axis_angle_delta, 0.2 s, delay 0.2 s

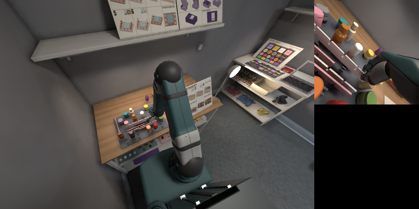R 508 16 83, 1 -9 -100, 99 13 0, 0, tips 15 40 124, 23 54 125, 6 53 125. Base. Head -19 51. Camera 12 148 860, 60 -21 -77, -33 -94 0

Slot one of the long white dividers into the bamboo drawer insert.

position: 0.0 0.0 0.2; rotation: 0.71 0.34 -0.62 0.1; thumb: 0.2 1.8 -0.7; index: -0.1 -0.7 -0.2; middle: 0.0 -0.9 -0.4
